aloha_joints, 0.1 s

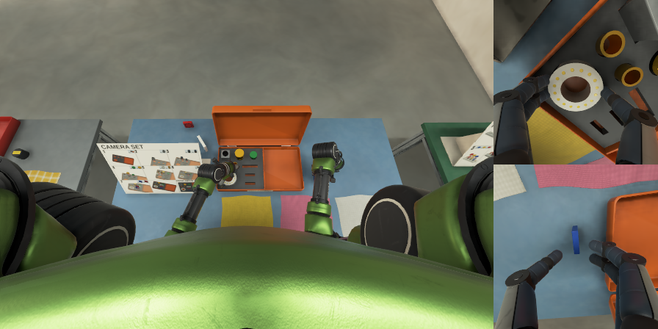R joints 13 -11 104 -39 -85 -101, 380 -361 98, 0 0 -100, 3 100 0, 40, tips 0 -29 145, 12 28 147, -12 28 147. L joints -19 -18 101 23 -47 142, 372 92 42, 2 1 -100, 70 -72 0, 72, tips 0 45 145, 12 -44 146, -12 -44 146. Torso joints 823. Base. Head 0 69. Camera 88 0 953, 36 0 -93, 0 -100 0
[-0.327, -0.323, 1.761, 0.394, -0.826, 2.484, 0.57, 0.000, 0.045, 0.145, 0.012, -0.044, 0.146, -0.012, -0.044, 0.146, 0.225, -0.193, 1.819, -0.685, -1.489, -1.756, 0.31, 0.000, -0.029, 0.145, 0.012, 0.028, 0.147, -0.012, 0.028, 0.147, 0.823, 0.000, 0.000, 0.000, 0.000, 1.199]

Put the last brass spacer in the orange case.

[-0.327, -0.323, 1.762, 0.393, -0.827, 2.484, 0.56, 0.000, 0.046, 0.145, 0.012, -0.045, 0.146, -0.012, -0.045, 0.146, 0.225, -0.193, 1.819, -0.685, -1.488, -1.756, 0.31, 0.000, -0.028, 0.145, 0.012, 0.027, 0.147, -0.012, 0.028, 0.147, 0.823, 0.000, 0.000, 0.000, 0.000, 1.197]
